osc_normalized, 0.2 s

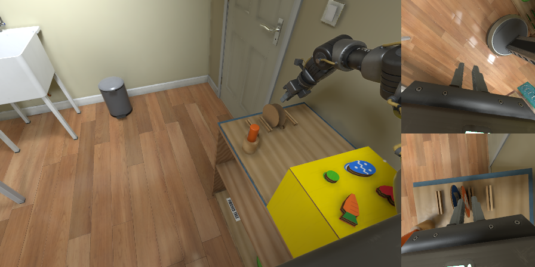R 672 -592 155, 41 5 -91, 13 -99 0, 18. L 437 365 349, 0 0 -100, -88 -48 0, 20. Base. Head -18 47. Camera 127 -25 673, 65 -21 -73, -31 -95 0

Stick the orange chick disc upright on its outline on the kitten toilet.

[-0.001, 0.066, -0.028, 0.002, 0.003, 0.015, 0.68, 0.000, 0.000, 0.000, 0.000, 0.000, 0.000, 0.63, 0.000, 0.000, 0.000, 0.000, 0.000]
